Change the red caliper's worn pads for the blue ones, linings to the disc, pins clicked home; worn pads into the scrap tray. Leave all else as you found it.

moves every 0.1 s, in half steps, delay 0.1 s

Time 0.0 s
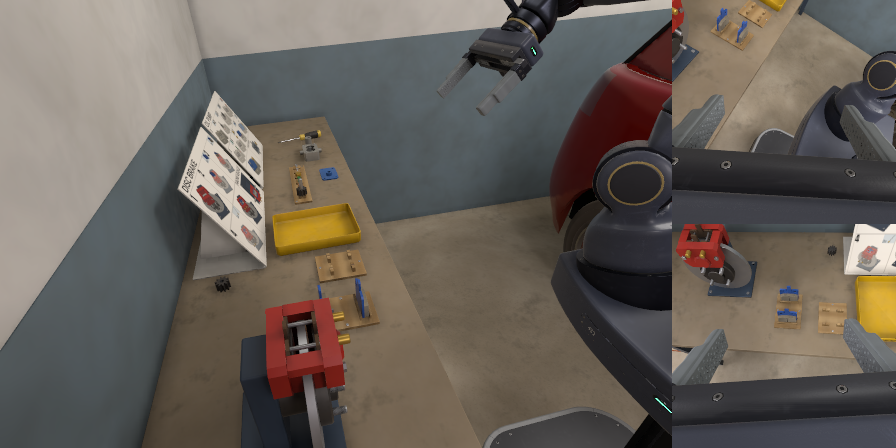C534 R548550416430568477469501595110e654503386 L573546309475563574584476549110e666507258

hold
L503500489
L506500471
L511498447
L514498429
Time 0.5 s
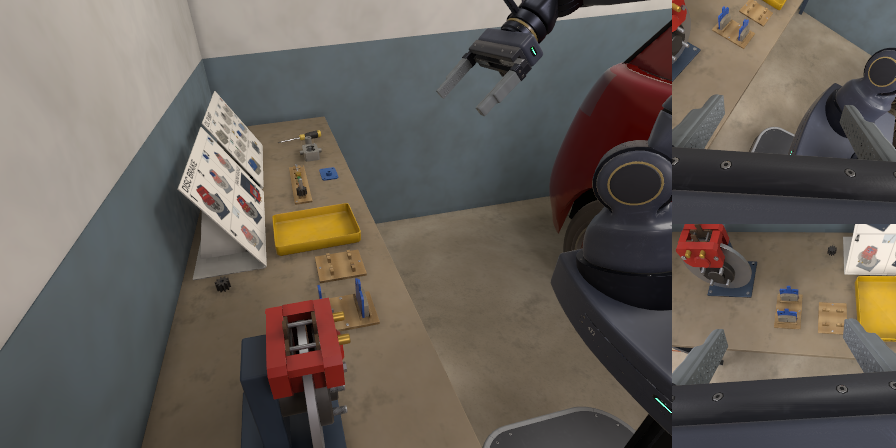C534 R548550416430568477469501595110e654503386 L575546303475563574584476549110e667507259

L512500435
L510500450
L506500471
L503500489
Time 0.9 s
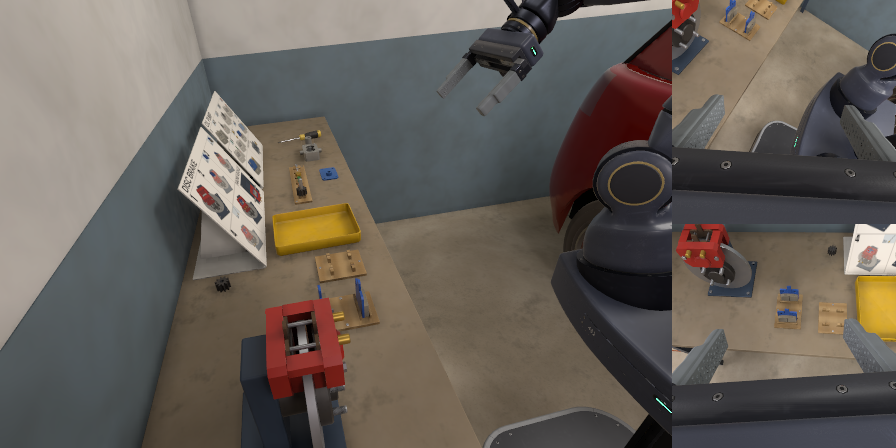C534 R548550416430568477469501595110e654503386 L577546292475562574584476549110e668507260

hold
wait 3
R501498502 L499498503
R501488502e500488500 L499488503e501490497
R501470502e500470500 L500470500e501472497
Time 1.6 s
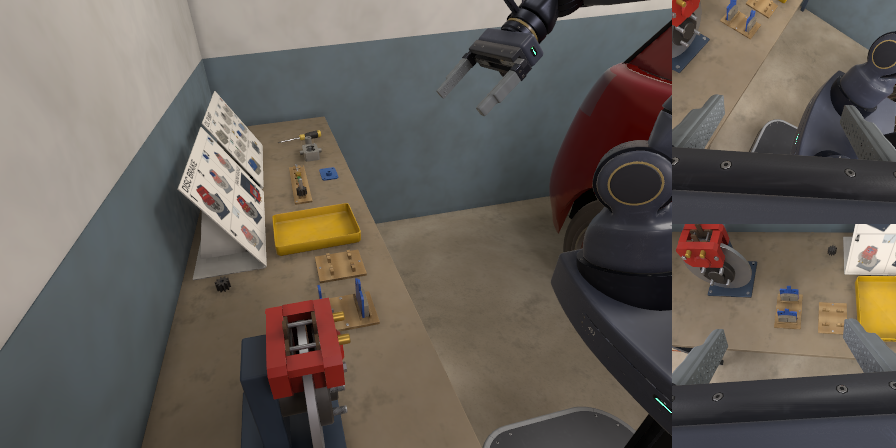C534 R548550416430568477469501595110e654503386 L577546291475563574584476549110e668507260

R500458500e500458500 L502458499e502458499
R500456500e500456500 L500456500e500456500
R500462500e500458500 L501462502e500458500
R500476500e500472500 L500476500e500472500
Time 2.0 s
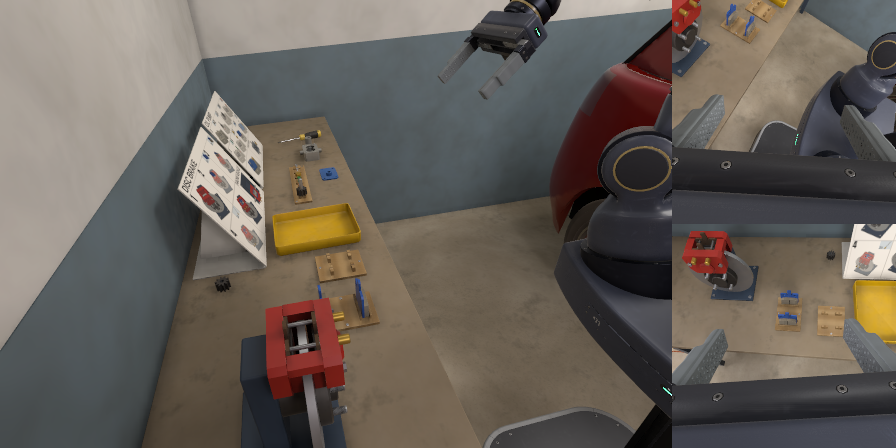C534 R548542416430568477469500595110e654495386 L577539291475563574584476549110e669500259

hold
hold
hold
hold
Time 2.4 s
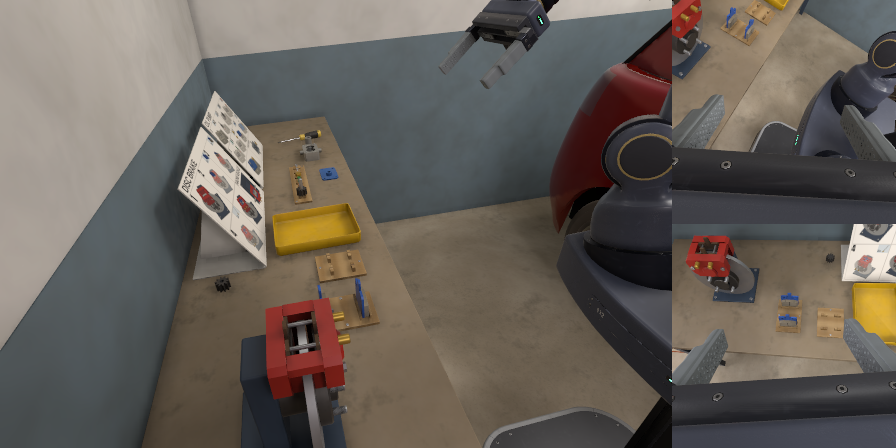C534 R548540416430568477469501595110e654492386 L577536291475563574584476549110e668496259

B501499500
B507494500
B518484500
B529473500
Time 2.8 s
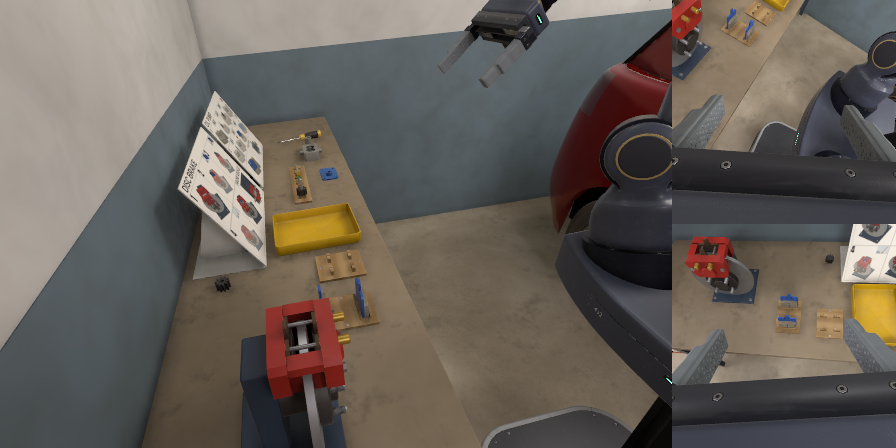C534 R547539416430567477469500595110e653492387 L576535292475562574584476549110e667496260

B535468499
R494502506 L494500506 B536468499
B530473500
B518483500
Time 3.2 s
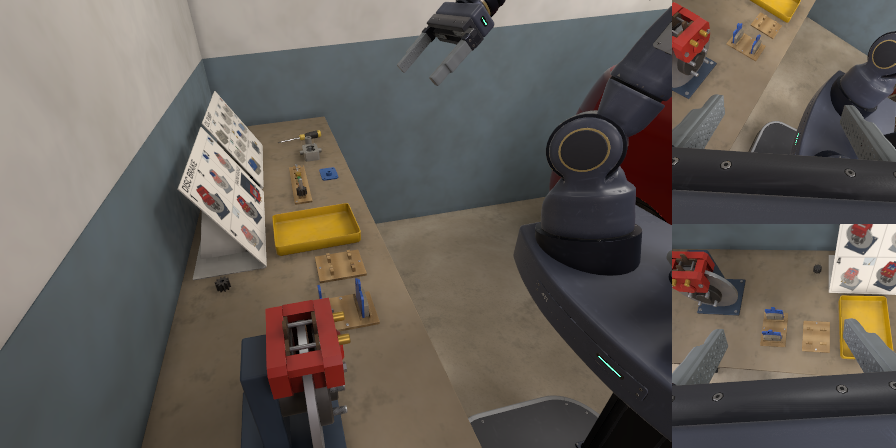C534 R529540427430568477469501595110e637492396 L557536303475563574584476549110e652496269

hold
hold
hold
hold
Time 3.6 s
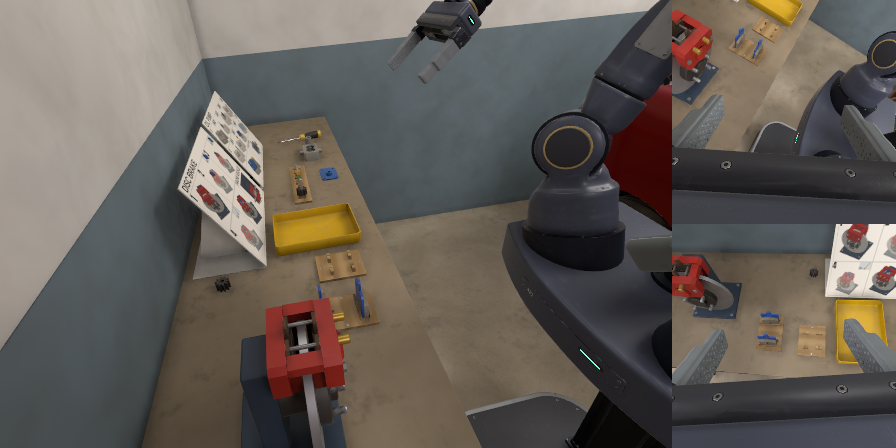C534 R527539429430568477469500595110e632492399 L555535304475563574584476549110e647496272

hold
hold
hold
hold
R500500500
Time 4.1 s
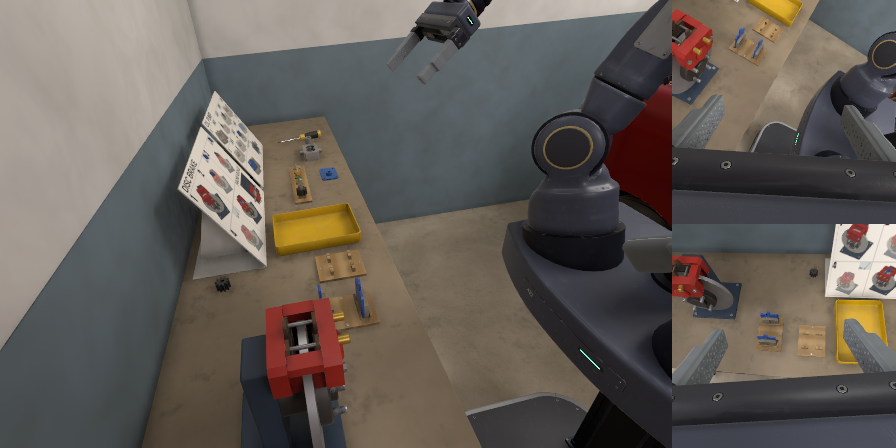C534 R527540429430568477469501595110e632492399 L555536305475563574584476549110e646496272

R495502499
R483504494499496503500
R469508486500494504500
R457510479499492505500
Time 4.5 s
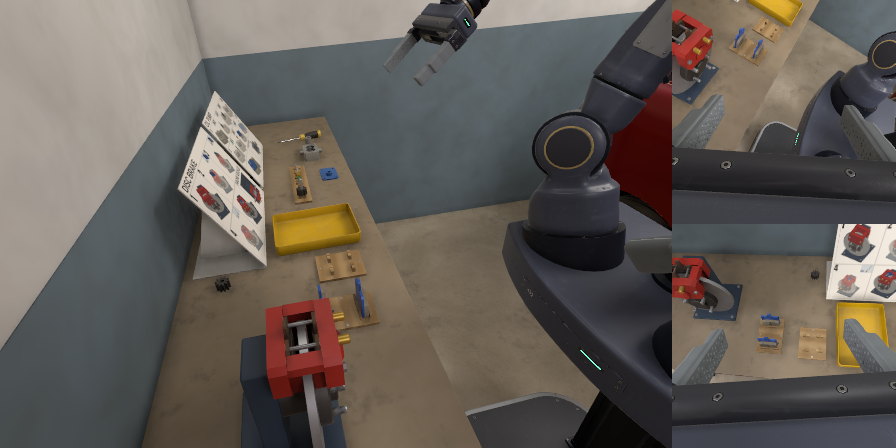C534 R524540428430567475467500594110e631491400 L555536305475563574584476549110e646496272

R446516471498490508500e468486533
R436520463496490509500e460486538
R429526454496490509500e453486546
R424530442496488509500e445486556
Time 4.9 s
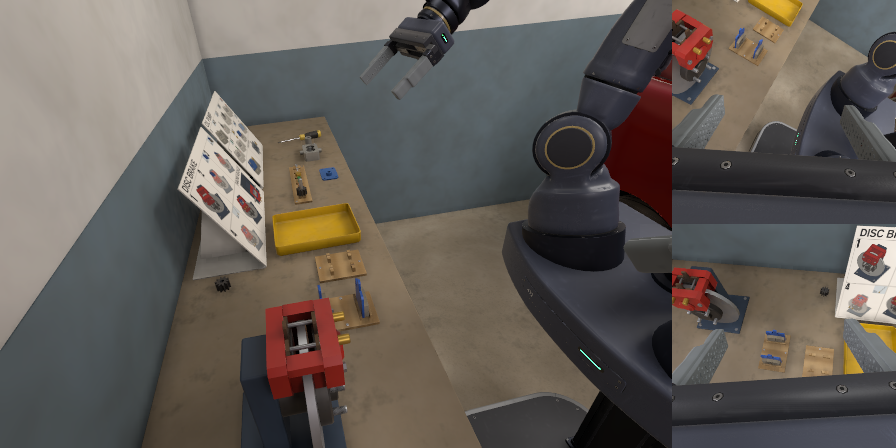C534 R512544421428563469461500592110e625489407 L555536305475563574584476549110e646496272

R426538434495490508500e437488558
R428546424493490509500e428492559
R435552418492492507500
R443560408492492502500
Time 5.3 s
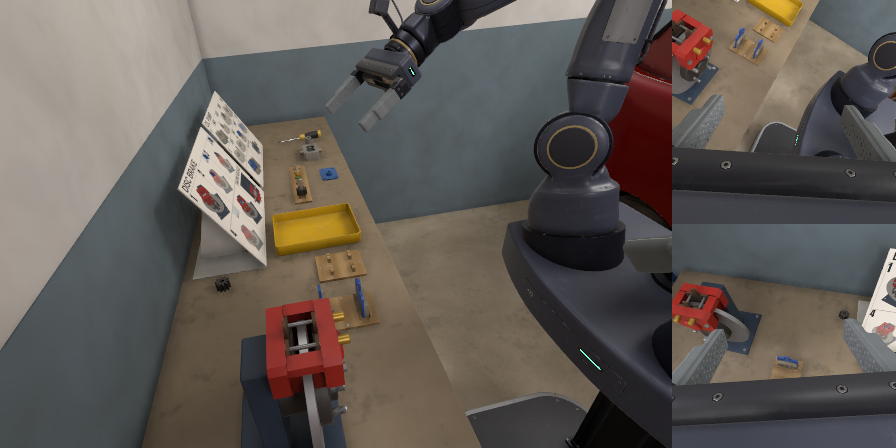C534 R496553407428557461454501589110e612486419 L555536305475563574584476549110e646496272

R455564404495494499500
R463568399495498496500
R474566397499502494500
R483558401500506493500
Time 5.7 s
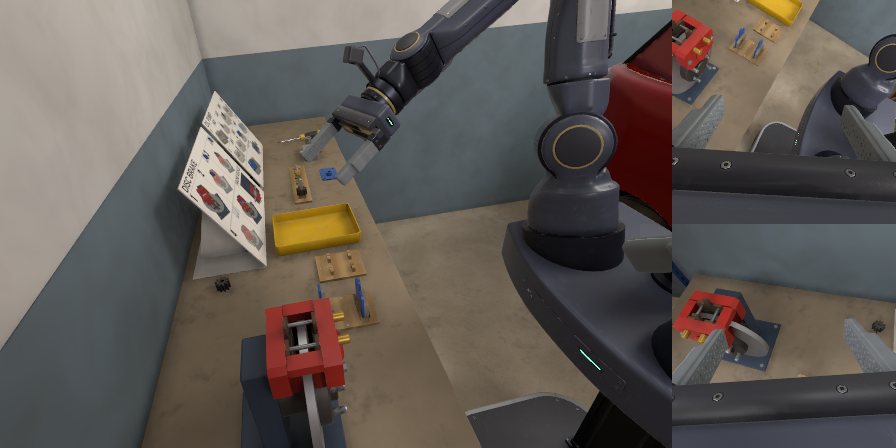C534 R487567386430557457451506587110e592488432 L554536305475563574584476549110e646496272

R490546408502508492500e400530524
R496532419502512492500e408532517
R501522427504516491500e417530505
R507514433504518491500e424530494
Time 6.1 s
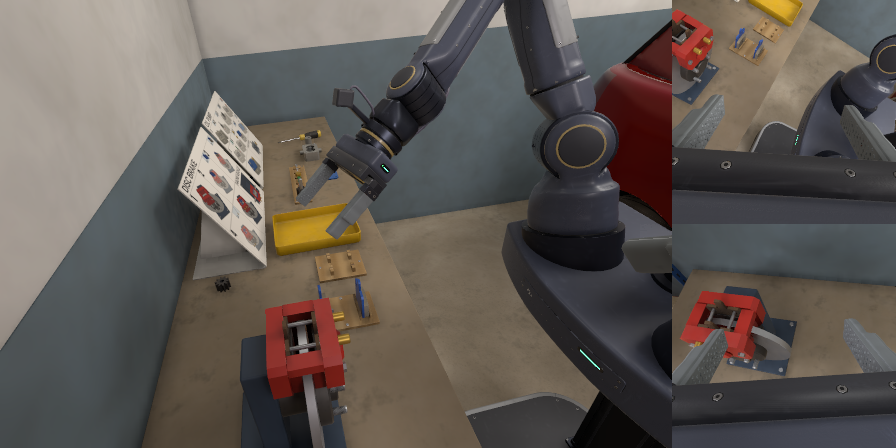C534 R485576368431562463458507590110e571494437 L554536305475563574584476549110e646496272

R512508442506518490500e432528487
R519506449506516490500e437526484
R524504458507516491500e444522480
R528502465507514491500e452520477
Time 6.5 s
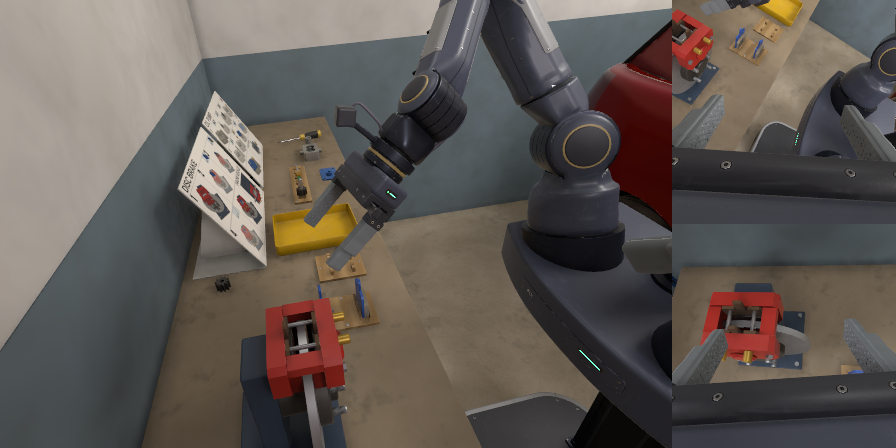C534 R487578356432569474470506595110e556500435 L554536304475563574584476549110e646496272

R528500469507512491500e458520476
R530502476507510491500e463518477
R528502481508508493500e469516479
R526500485508506493500e475514482
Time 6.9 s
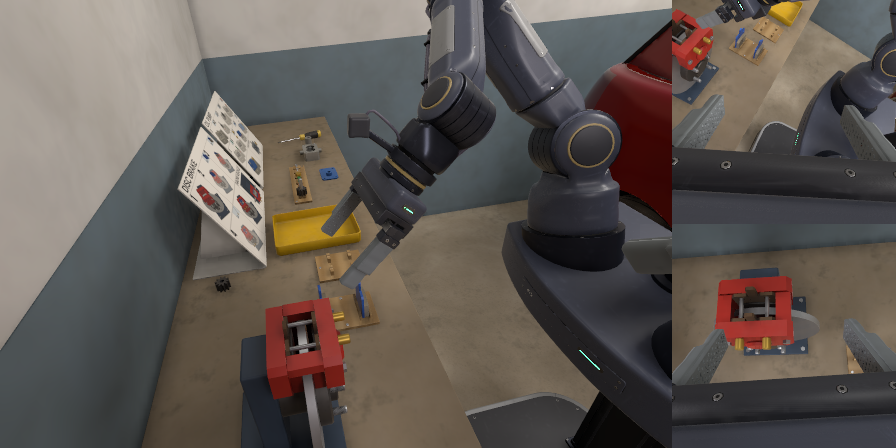C534 R493579349435574484479503598110e547504430 L554536304475563574584476549110e646496272

R520500491504504495500e482510485
R515500494502504496500e488506491
R508498498e492504495
hold
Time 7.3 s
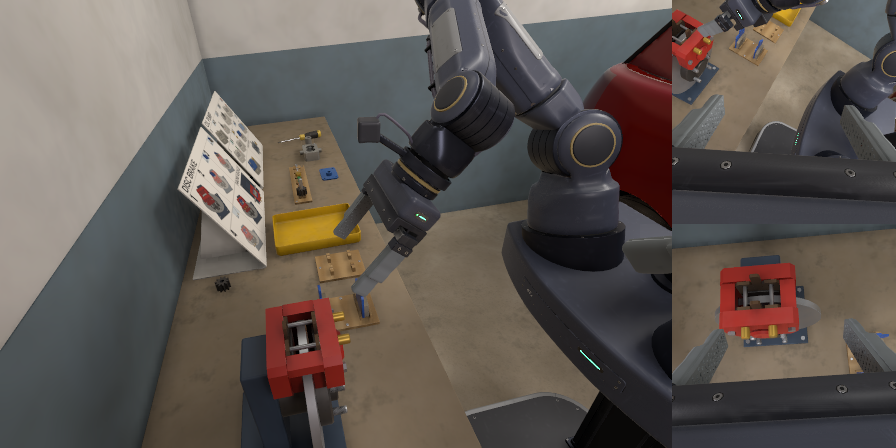C534 R496579347437577488482500598110e543506427 L554536304475563574584476549110e646496272

hold
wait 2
R504498502
R505498504
hold
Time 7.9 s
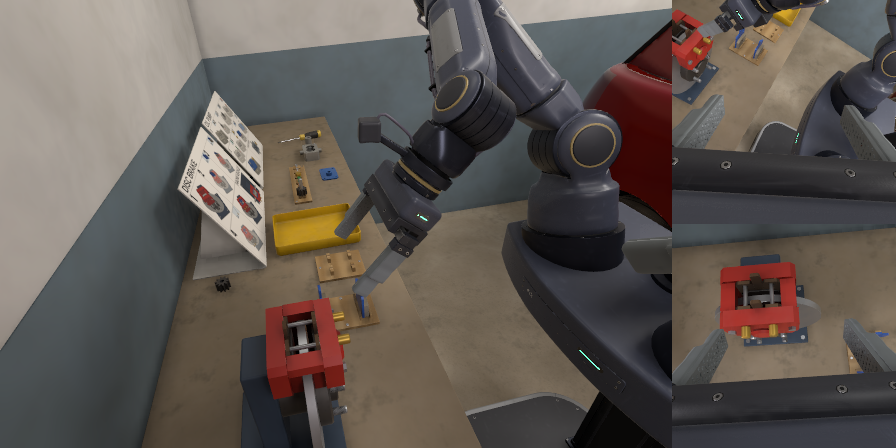C534 R496579347437577488482500598110e542506427 L554536304475563574584476549110e646496272

hold
hold
R501510497500500500460
R499524494500500500460
R498530492500500500460
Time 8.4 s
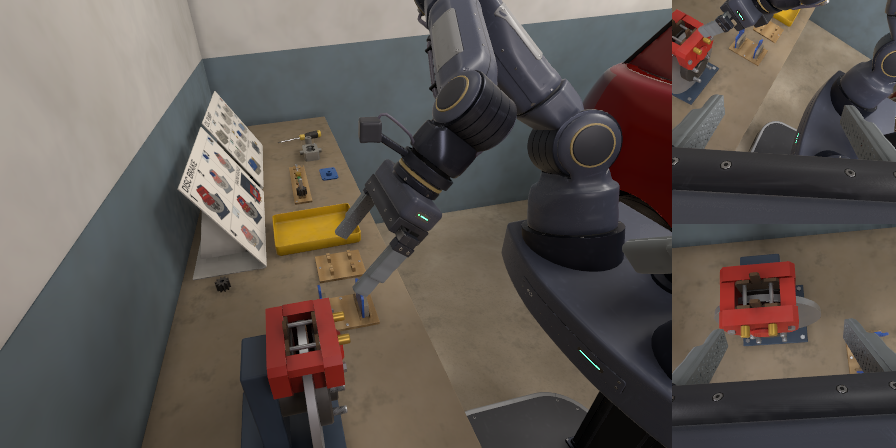C534 R497579347437577488482500598110e542506427 L554536304475563574584476549110e646496272

R499530494500500500460
R499532494500500500460
R499532494500500500460
R498532492500500500463
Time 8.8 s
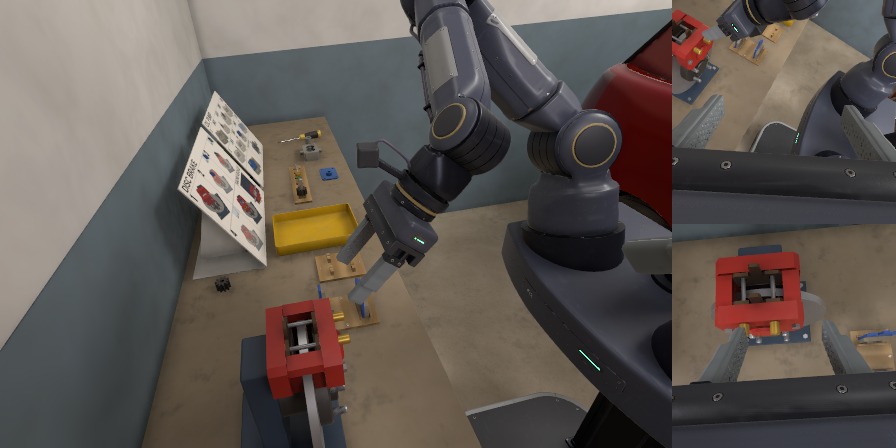C534 R496586345437577489482500598063e537510424 L554536304475563574584476549110e646496272

R498530492
R498530492
R499530494
R499532494
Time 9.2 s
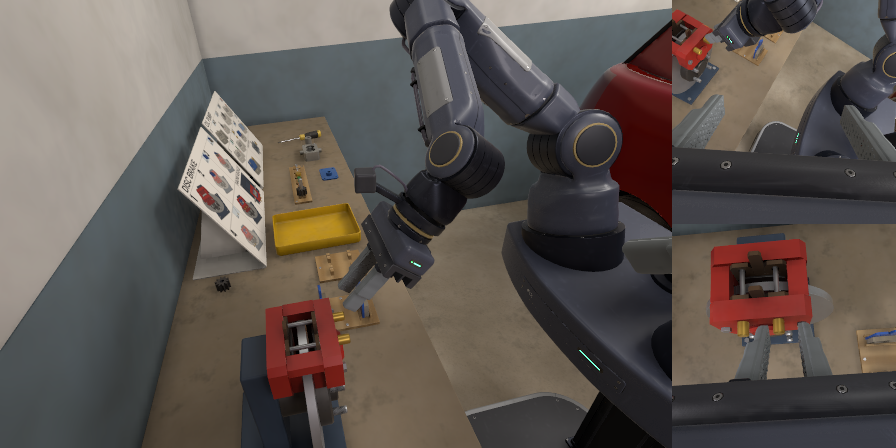C534 R495593344437577489482500598026e533513420 L554536304475563574584476549110e646496272

R494530494500502500500
R490522494
R486516496
R490508499
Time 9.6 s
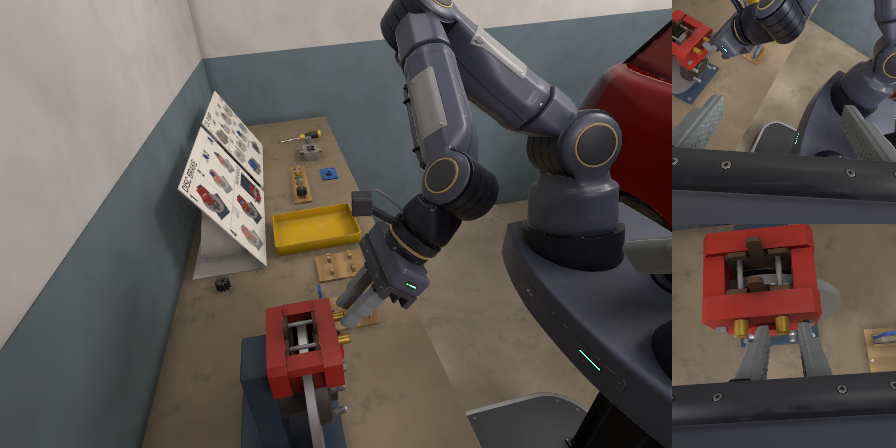C534 R493599342437577490483500599026e529517417 L554536304475563574584476549110e647496272

hold
R501498502
R503498501501500502474
hold
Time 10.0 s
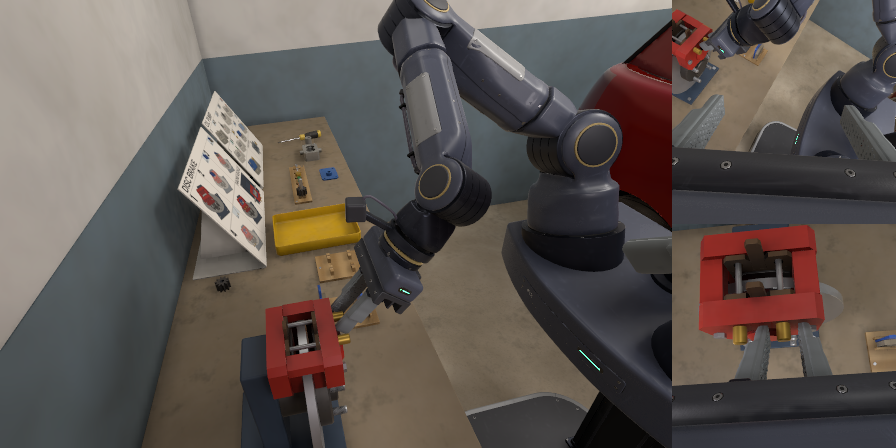C534 R492601342437577489483500599026e528518417 L554536304475563574584476549110e647496272

hold
hold
hold
hold
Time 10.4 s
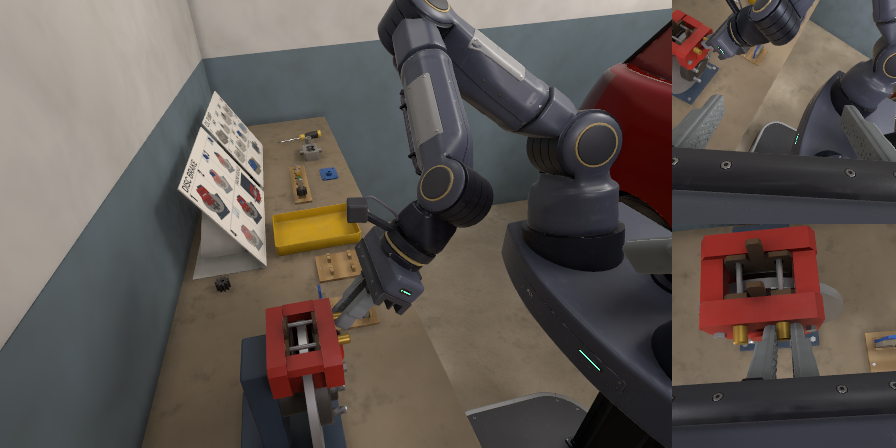C534 R492601342437577490483499599012e528518416 L554536304475563574584476549110e647496272

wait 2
R505498501
R513498502e497504506
R521498504e499502505
R528498504e502496503
R534498506499500498500
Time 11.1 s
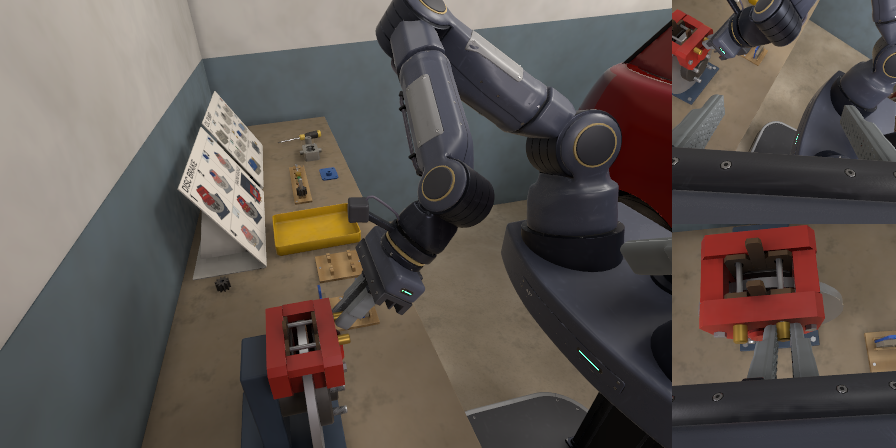C534 R492601342436576490483499599012e528519417 L554536304475563574584476549110e647496272

R536498506
R536498506
R536498506
R536498506
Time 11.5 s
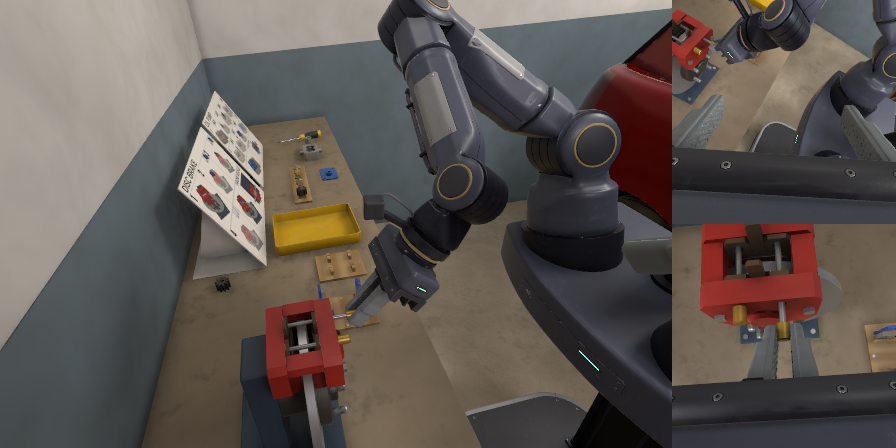C534 R497601342436576489483500599012e529517417 L554536304475563574584476549110e647497272

R536498506
R539498507
R539498507
R542498508
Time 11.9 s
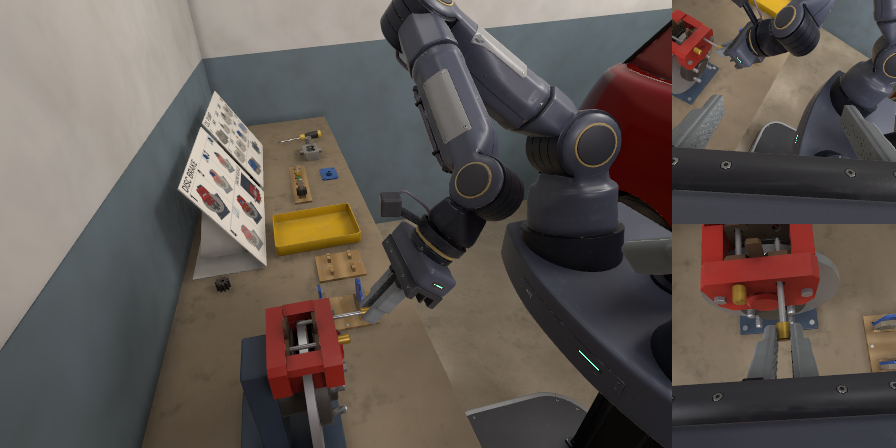C534 R502601343436576489483500599012e530516416 L554536304475563574584476549110e647497272

R535498507
R519498505
hold
R501500502
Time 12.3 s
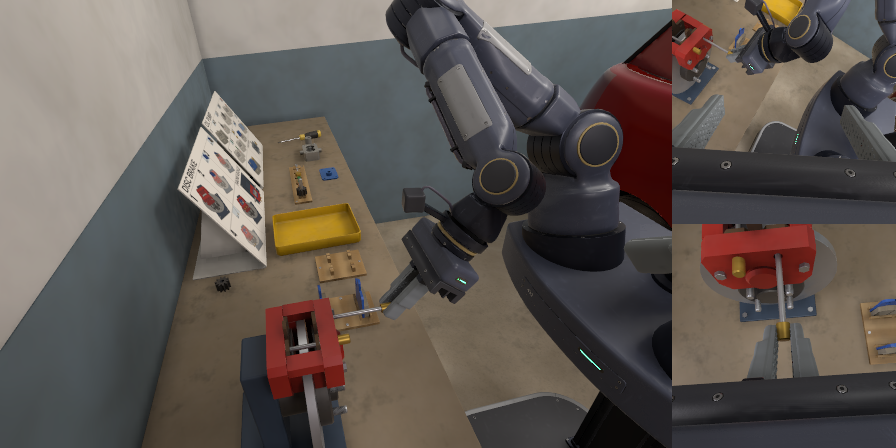C534 R509600345437577489483500599012e531514416 L555536304475563574584476549110e647496272

hold
R503498501500500500514
hold
R501498502
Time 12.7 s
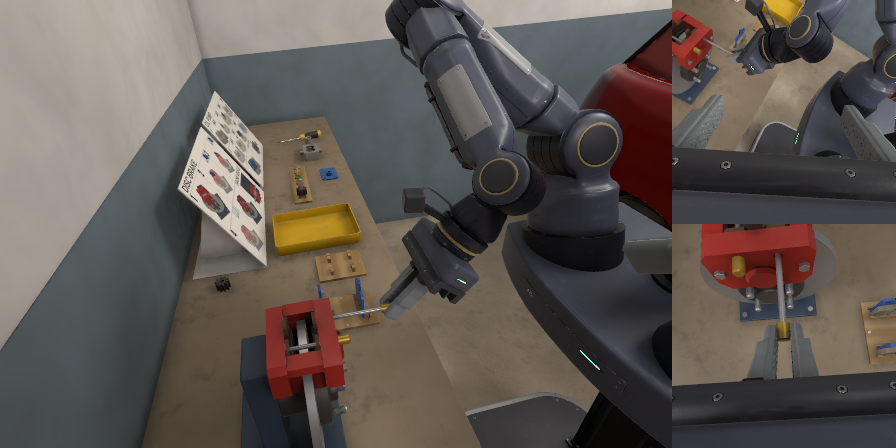C534 R509601345437577490483500599013e531514416 L554536304475563574584476549110e646496272

hold
R501496502
R503480501
R501464497
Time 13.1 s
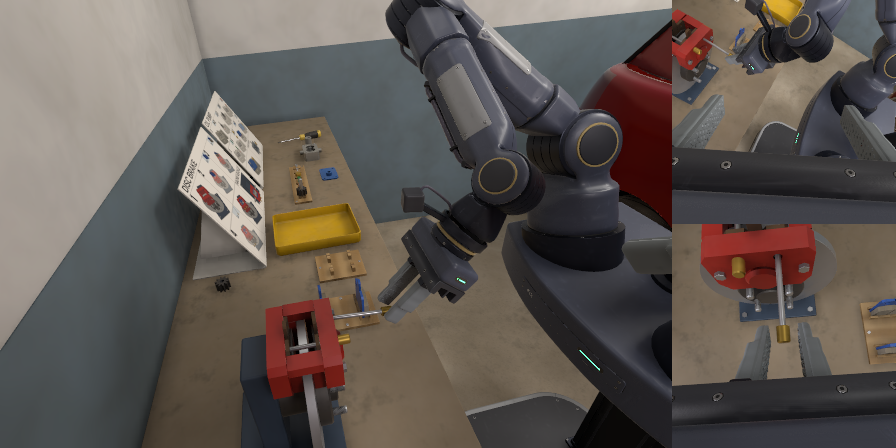C534 R509600345437577490483500599026e531514416 L554536304475563574584476549110e646496272

R486462480
R467474459e488510484
R452494447e471528466
R447512445
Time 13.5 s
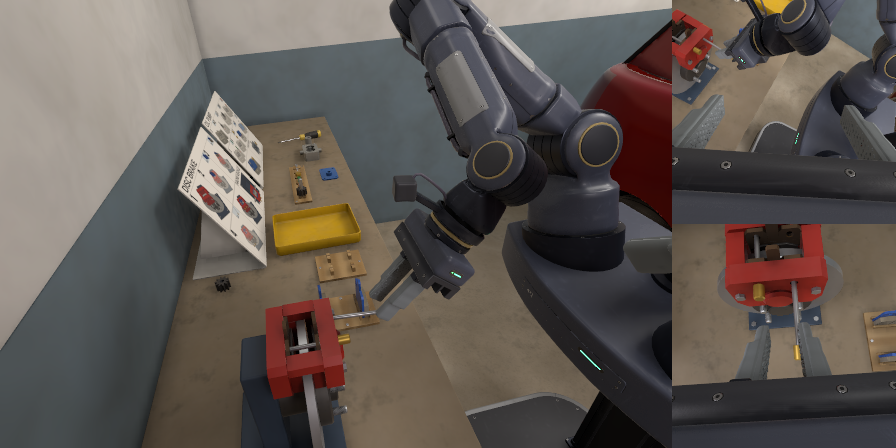C534 R504594339437577490483500599026e533513415 L554536304475563574584476549110e646496272

R457526463
R470532485499498503500
R477526497
R481514500
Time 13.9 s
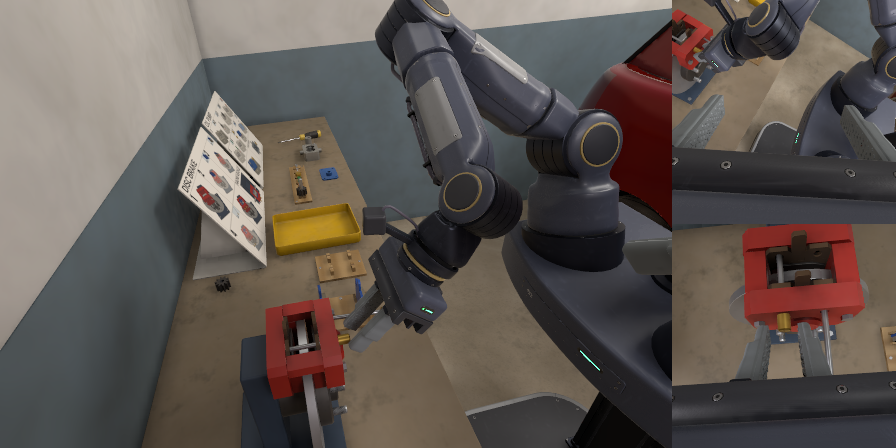C534 R495599332437577489483500599026e527519408 L554536304475563574584476549110e647496272

R490504499
hold
hold
R501498502500500500475
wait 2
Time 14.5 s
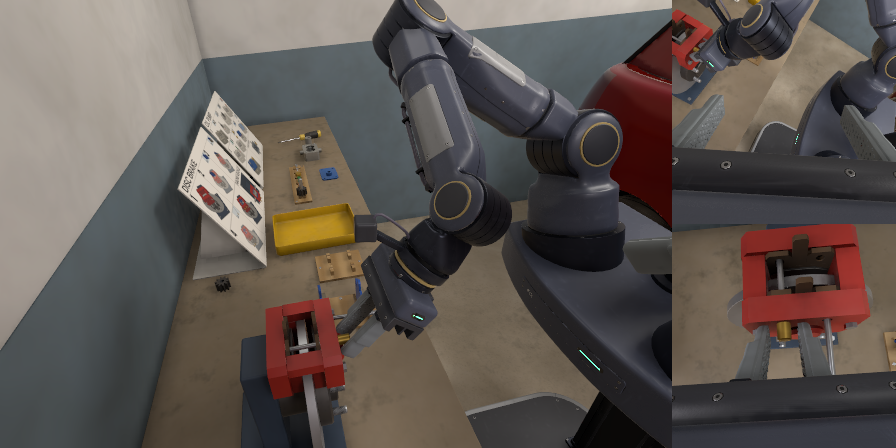C534 R493601332436576489483500598026e525521408 L554536304475563574584476549110e647496272

hold
hold
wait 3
R508500502
R513500502
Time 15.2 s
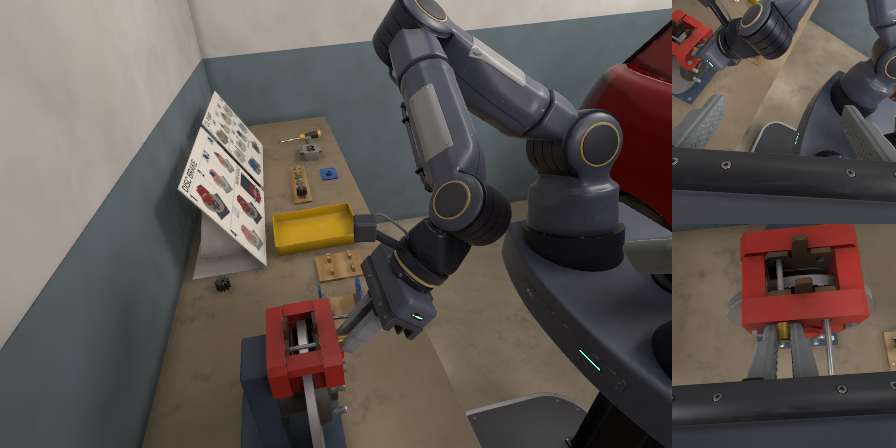C534 R493601332437577489483500599012e525521408 L554536304475563574584476549110e646496272

R521500504
R531498505
R536498506
R536498506
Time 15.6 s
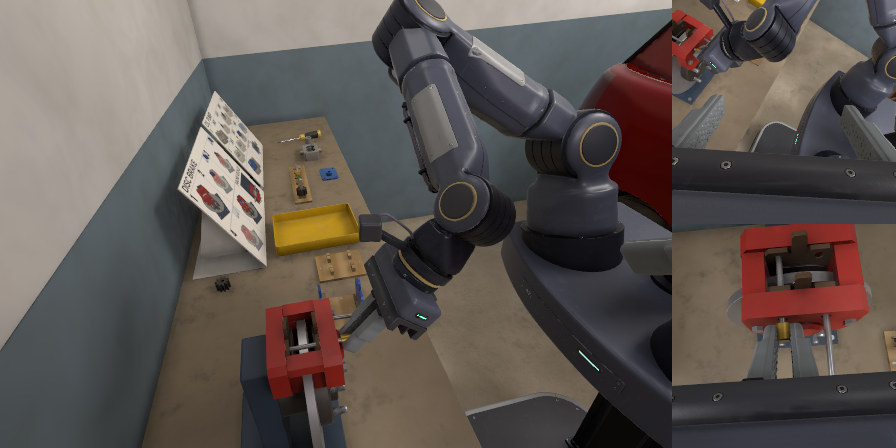C534 R495601332436576489483500599012e526520408 L554536304475563574584476549110e647496272

R536498506
R536498506
R538498505
R539498507
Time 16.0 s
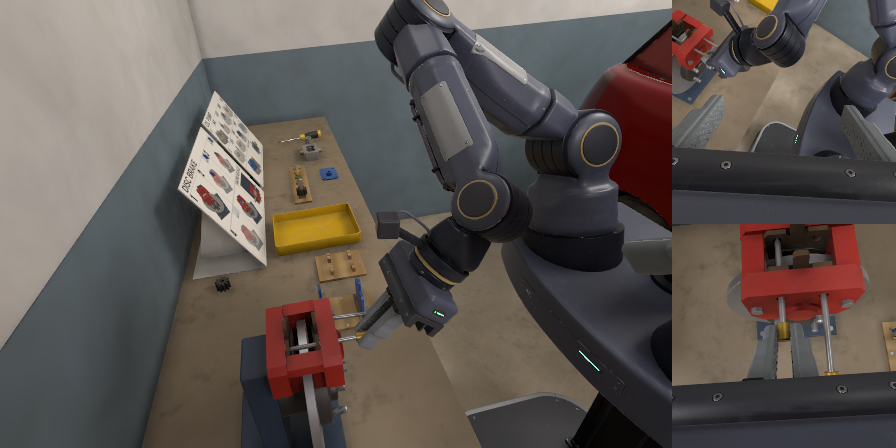C534 R500601333436576489483500599012e527519407 L554536304475563574584476549110e647497272

R539498507e502498499
R539498507
R542498508
R535498507
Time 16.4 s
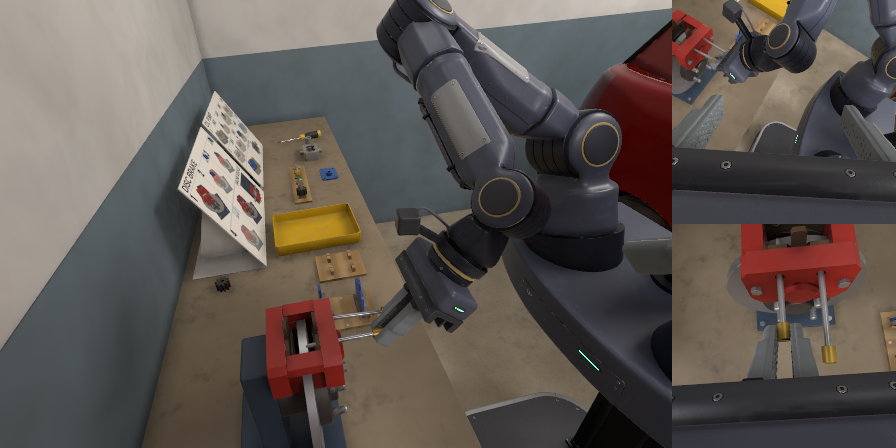C534 R506601334436576489483500599012e527518407 L554536304475563574584476549110e647497272

R519500505
hold
hold
hold
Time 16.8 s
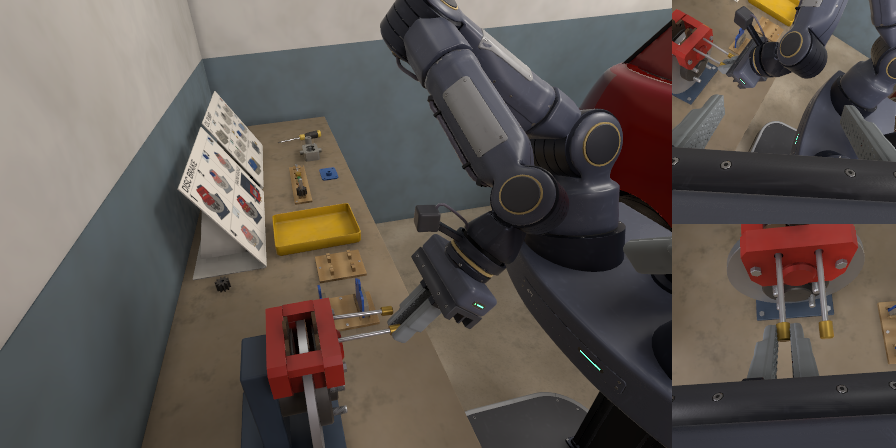C534 R511601335436576489483500599012e528517406 L554536304475563574584476549110e646496272

R501498502500500500514
hold
hold
hold
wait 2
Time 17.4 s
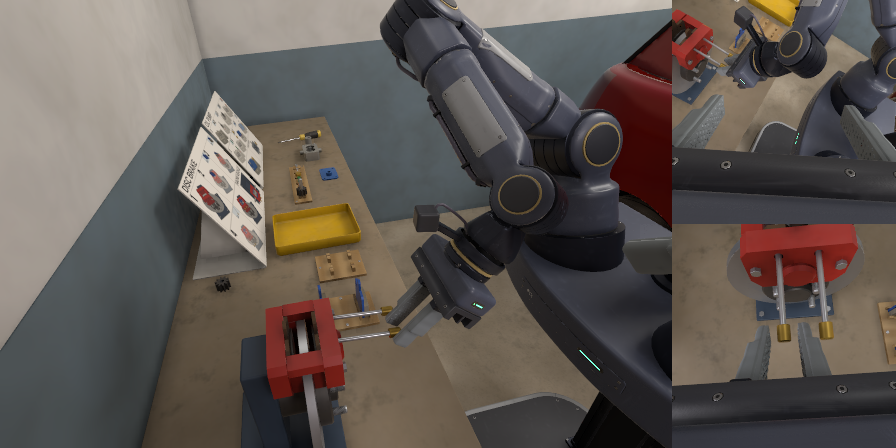C534 R510601335436576489483499599026e528517406 L554536304475563574584476549110e646496272

R503496501
R503482501
R499462503
R485442502499500503500
R467432503498500504500
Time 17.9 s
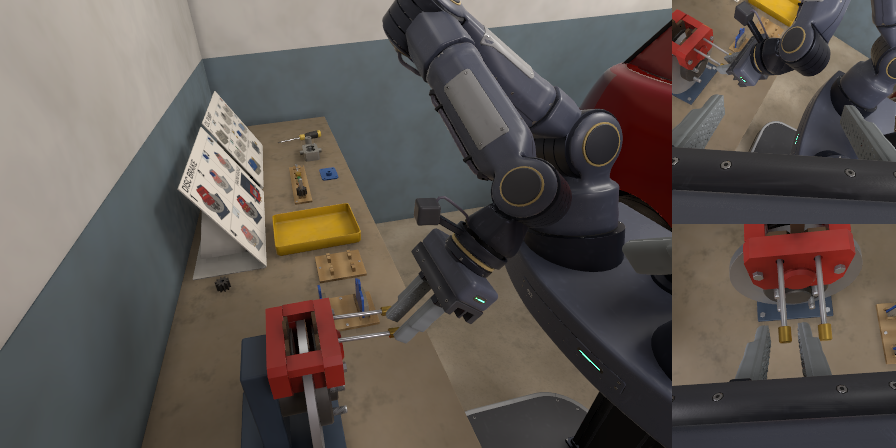C534 R510597335436576489483500599026e530515407 L554536304475563574584476549110e646496272

R444436503497500506500e516486535
R427450506499500510500e505498527
R420476506499500510500e493510516
R423498504498500508500e486518508
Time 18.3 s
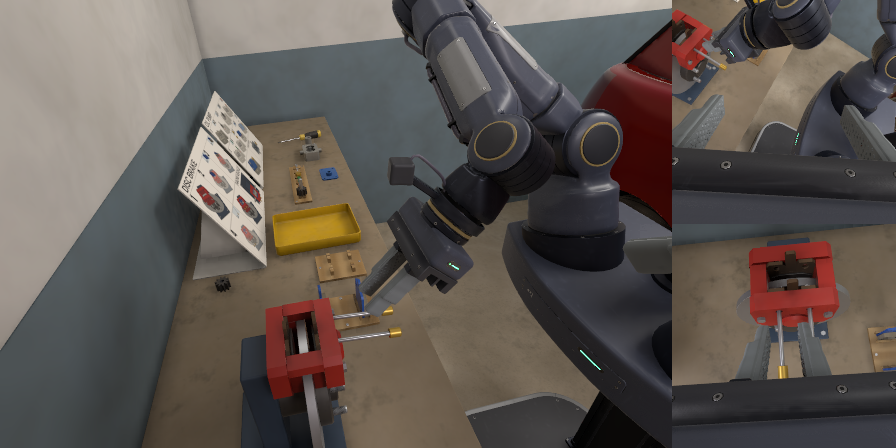C534 R499585335433573488483500599026e533511414 L554536304475563574584476549110e646496272

R441512502498500508500
R463514503
R485510502
hold
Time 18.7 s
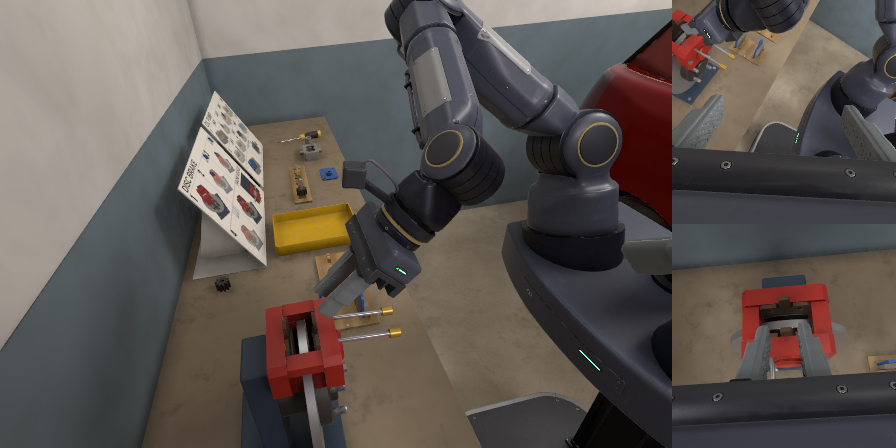C534 R487586336430570488483500599026e531515415 L554536304475563574584476549110e646496272

hold
hold
R491516501
R483534498
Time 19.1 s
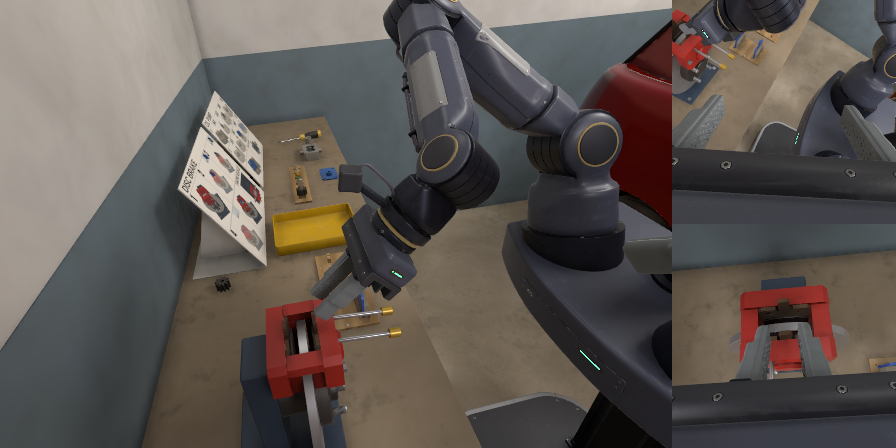C534 R486587335429570488483500599026e530515415 L554536304475563574584476549110e647496272

R483540498
R490530499
R498514501499500503500
hold
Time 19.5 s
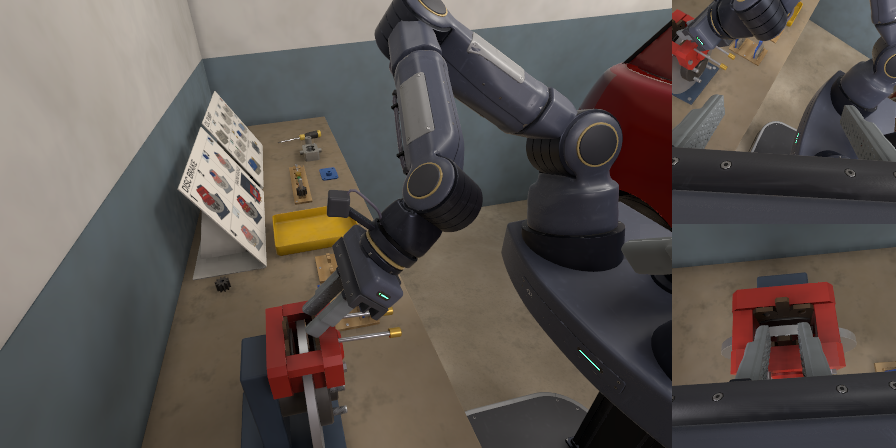C534 R482594335429570488483500599026e527519413 L554536304475563574584476549110e646496272

R503500501
R503500501500500500475
hold
hold
hold
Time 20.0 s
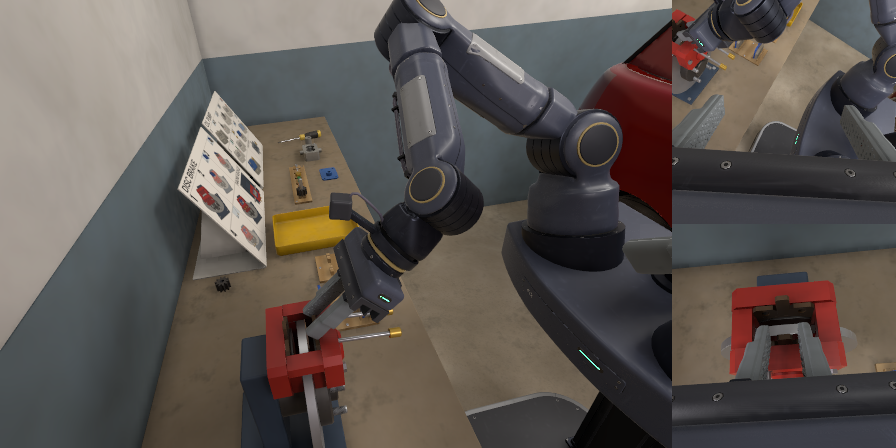C534 R482594335429569488483500599026e527520413 L554536304475563574584476549110e647496272

R501498502
hold
hold
hold
R501476502
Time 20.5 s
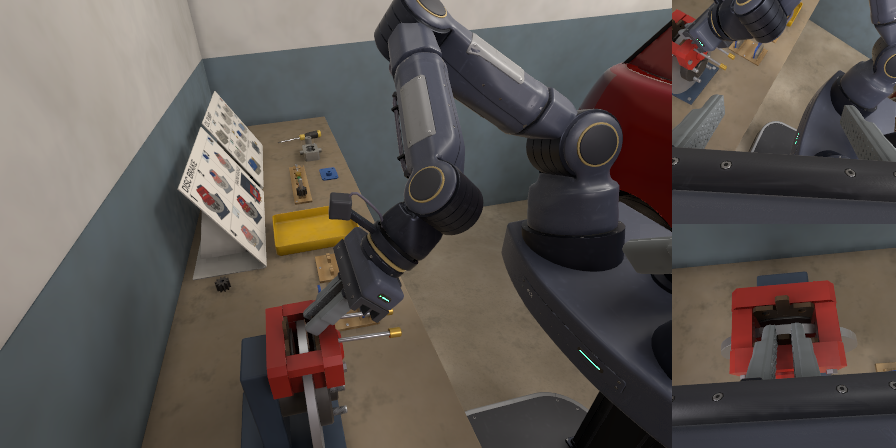C534 R482594335429569488483500599013e527520413 L554536304475563574584476549110e647496272

R501454502
R503436501
R504430502e524474516
R501414509500500500500e530470524
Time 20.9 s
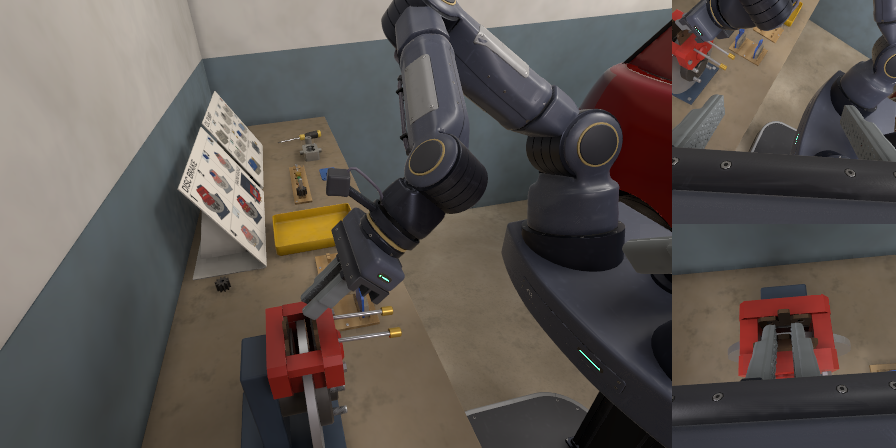C534 R483585335429569488483500599013e530516414 L554536304475563574584476549110e647496272

R502410522
R501420553501500497500
R502444582500500496500
R501476604500500496500
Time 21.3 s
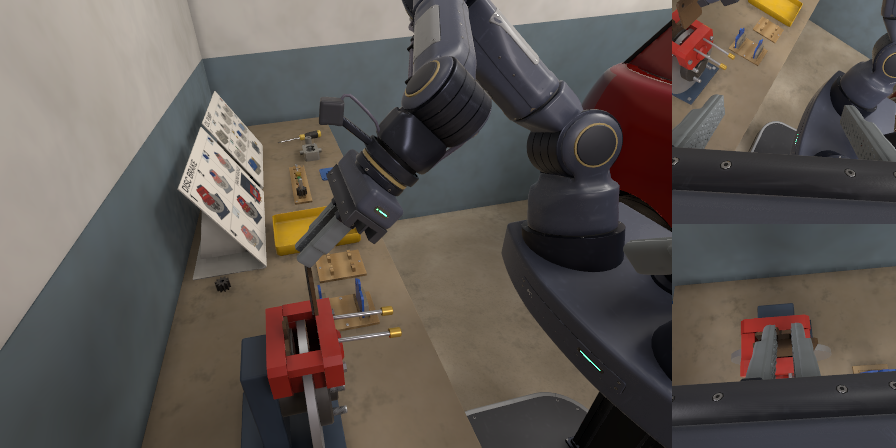C534 R483568342430570488483500599013e538508422 L554536304475563574584476549110e647496272

R501502608501500495500e565480575
R502522606501500495500e560486567
R502534606501500495500e561488557
R502542606502500496500
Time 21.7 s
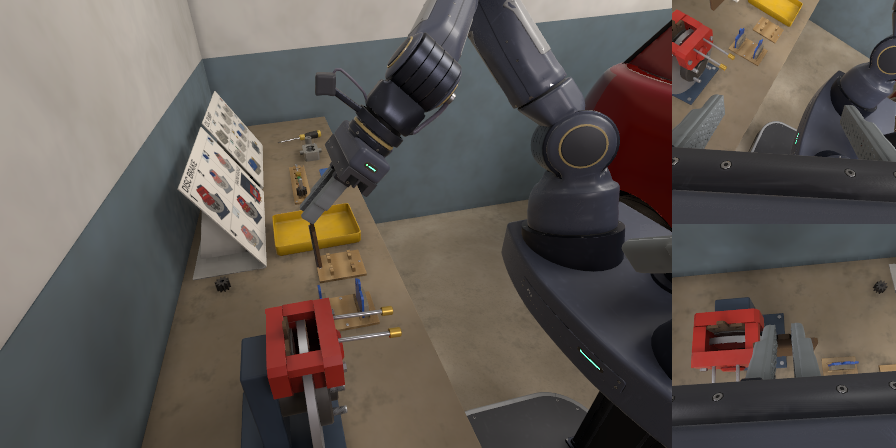C534 R482570364433573488483500598013e552503437 L554536305475563574584476549110e646496272

R503544603501500495500
R503542600501500495500
R503544603501502495500
R503544600501502495500
